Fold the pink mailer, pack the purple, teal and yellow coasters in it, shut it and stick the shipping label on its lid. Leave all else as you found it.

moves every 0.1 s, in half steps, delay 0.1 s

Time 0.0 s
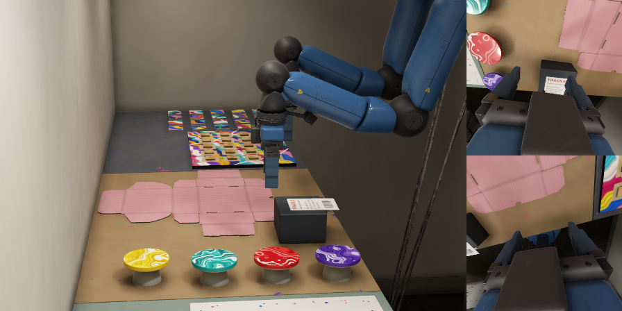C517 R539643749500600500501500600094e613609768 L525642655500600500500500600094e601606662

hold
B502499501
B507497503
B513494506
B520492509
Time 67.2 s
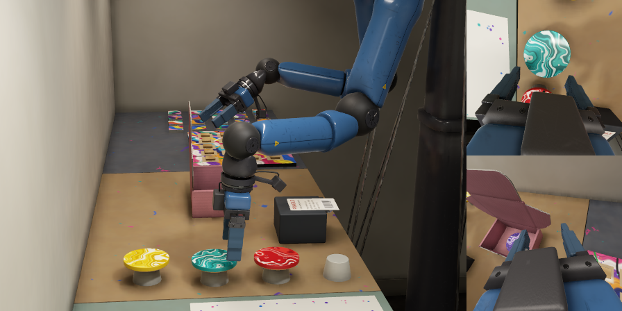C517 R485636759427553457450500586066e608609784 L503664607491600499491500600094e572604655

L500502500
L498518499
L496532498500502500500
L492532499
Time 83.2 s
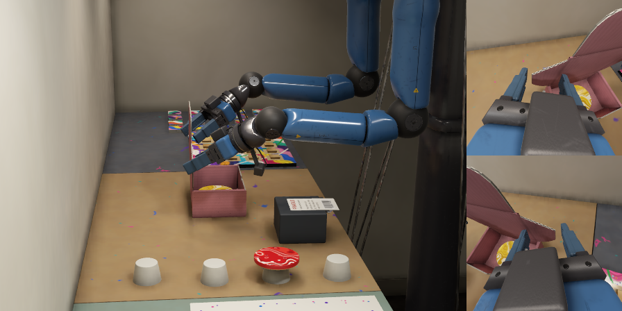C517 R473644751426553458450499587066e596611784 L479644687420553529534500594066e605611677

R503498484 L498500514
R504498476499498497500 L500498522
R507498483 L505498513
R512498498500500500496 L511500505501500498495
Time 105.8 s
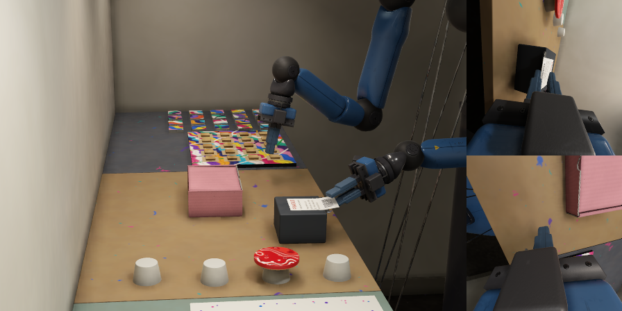C517 R528656752482597484403480488000e601639792 L561660670415535460463407498000e690627702

hold
hold
hold
L500494500
L500486500
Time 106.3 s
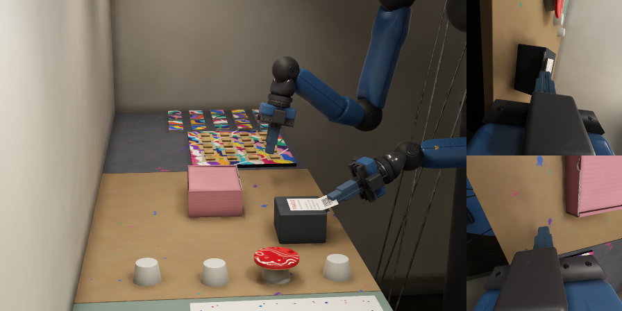C517 R528656752482597484403480488000e601639792 L561660670415535460463407498000e690627702

L502476501
L498468504500502500500
L480466511502512501500
L462466519503522503500
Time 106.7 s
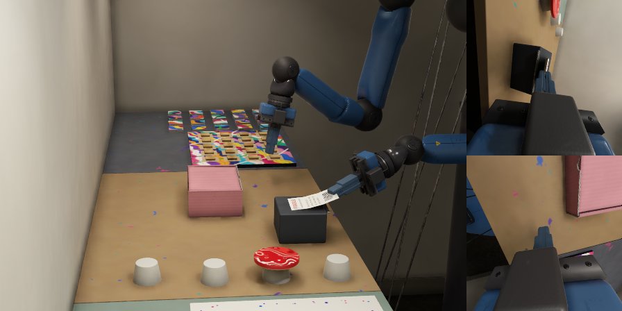C517 R528656752482597484403480488000e601639792 L560653671414536464462407499000e689627703

L454466522503528503500
R494500500 L452474525503530503500
R488498497500502500500 L451484529503532503500
R484498496 L451490529505532504500
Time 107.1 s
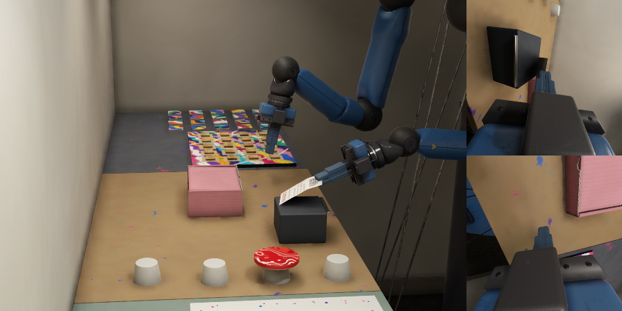C517 R528656752482597484403480488000e600638792 L551648675408534481465406503000e680632708

R477496493500502500500 L443494532505538504500
R465494490500502500500 L433500541504548506500
R457494488500504500500 L427504545506554507500
R453496489 L423508548508558508500
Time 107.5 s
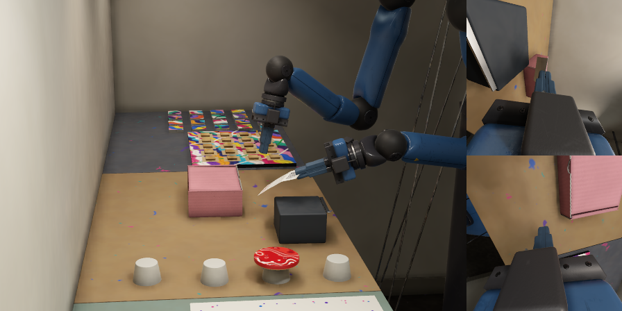C517 R521655750482597484403480490000e594636789 L537647683405530512471405511000e663638706

R453494489500504500500 L423508548508562508500
R453492487 L426508547508562508500
R453492487499504502500 L427508545506562507500
R453492487499504502500 L429508546506560507500
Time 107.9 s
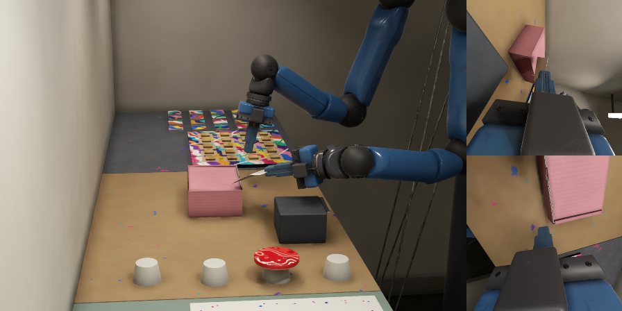C517 R510654747481597485402480493000e586633786 L518649694422522559485403517000e636641694

R453494487500504500500 L429508544507556505500
R455494489 L431510540505550504500
R456494490499502502500 L434510537505544504500
R459494489499502502500 L438508534503536503500
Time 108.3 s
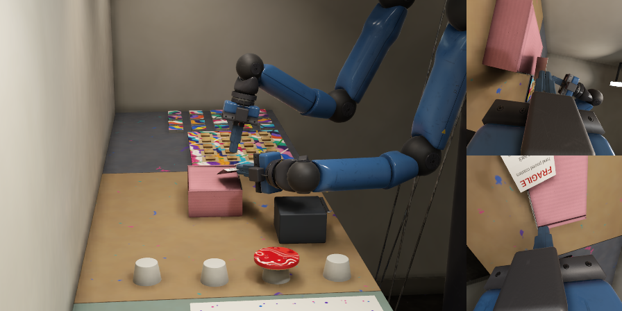C517 R499653744481597485402480495000e578628783 L503651703450516585496401516000e606633682

R465494490500502500500 L444508531501524503500
R473494493 L455508524500510500500
R483494495 L470506514499502497500
R493496497 L487502505
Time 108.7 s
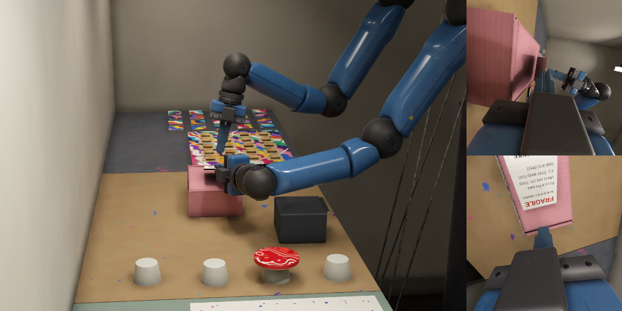C517 R493652742481597485402480496000e572624781 L492653708460514591499401515000e589622679

L497500501
hold
hold
hold
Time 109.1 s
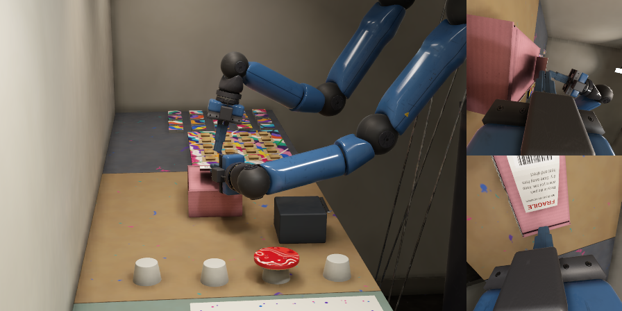C517 R493651742480597485402480496000e572624781 L492653708460515590499401516000e589622679

R497508486506500496500 L499516502497500501500
R491516470513500490500 L498530504
R486526455514500487500 L498530504498500499500
R486534446515498485500 L499524502
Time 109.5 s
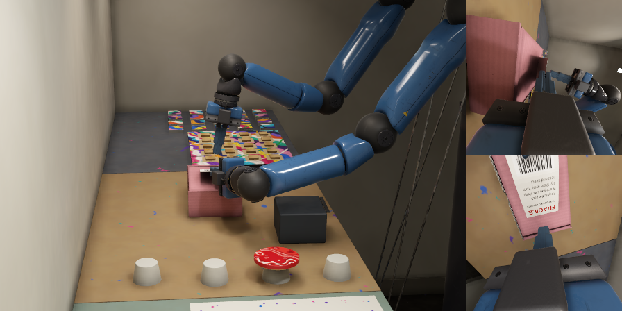C517 R491655736487599492401486495000e567619775 L492657709460516590499401517000e587620679

R491536459514498488500 L500514500
R499530478509500495500 L500506500
R500524494503500497500
R500516500
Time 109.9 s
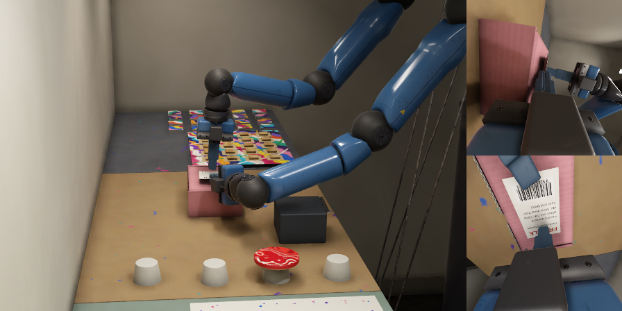C517 R490662730493600500400493493000e563613769 L491660709460516590499401517000e585619679

R501514503
R502516501
R502514501
hold
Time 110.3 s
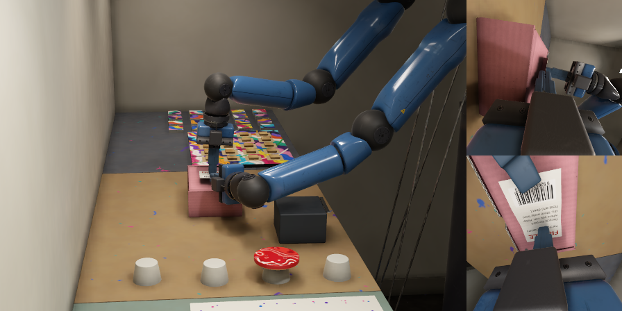C517 R489663730493600499401493493000e563613770 L491659709460516590499402517000e585619679

L500502500
hold
R502514501 L500502500501500498510
R502516501 L500500500501500498509
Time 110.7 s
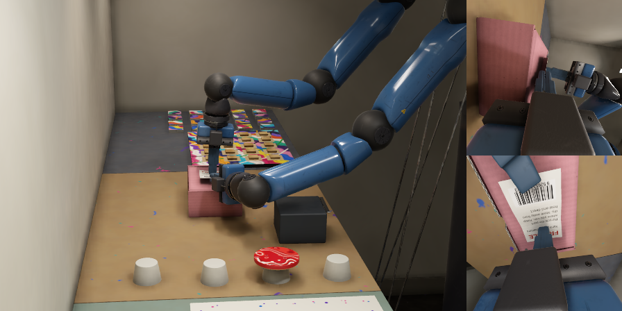C517 R490663730493600499401493493000e563613770 L492659709459516590500401517000e586620679

R500518500
L499500497
hold
L497500497
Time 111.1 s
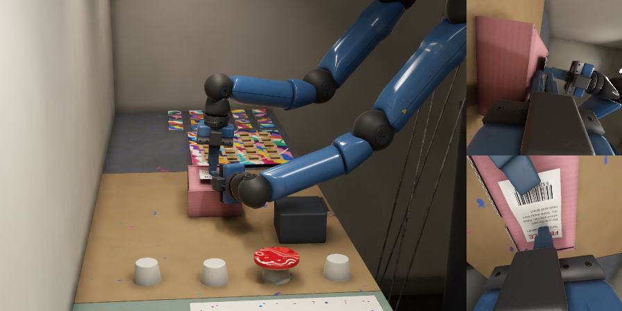C517 R490664730493600499401493493000e563612769 L492659709459516590499401517009e586620679

L499500493
L500500480
R502514501 L499498467
R502500496 L498492454
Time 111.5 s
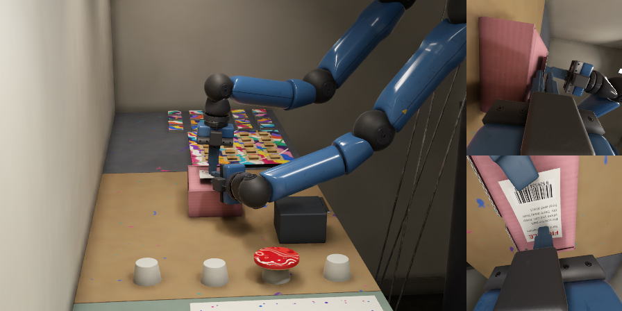C517 R489664730493600499401493493000e563613769 L492659705459516590499401517009e585619677

R502486490 L501486446498500499510
R504484460 L508474451491500501500
R506490440 L514464461484498502521
R507504457 L518460467480496502500
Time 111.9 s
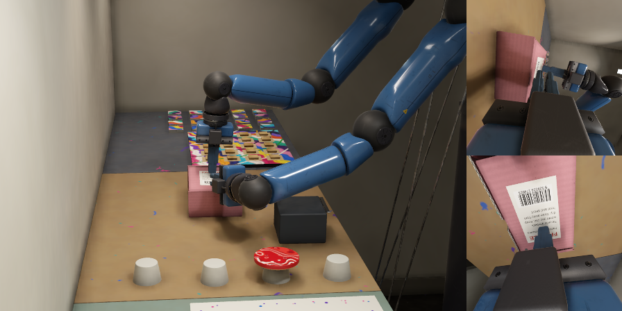C517 R490662724493600499400493493000e562609765 L493655696459520589499402522009e589621674

R504514486 L517458470478496501526
R500520500 L515458474476496501500
R497518501 L514458478476496501500
R499518502 L515460480478496501500
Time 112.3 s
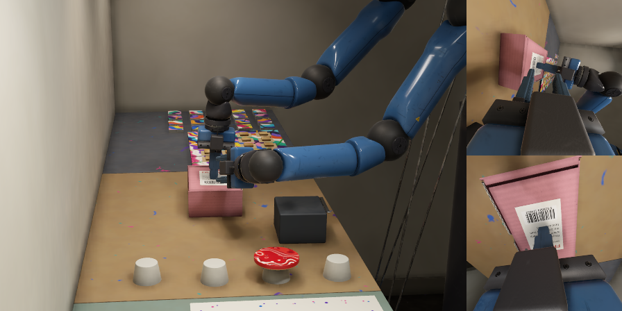C517 R490663720493600499400493493000e561608764 L497645689456535583499408539040e595625675

L513464479482498501500
L509472484489498500500
R499516502 L504480491494500500500
R500500500 L502490496
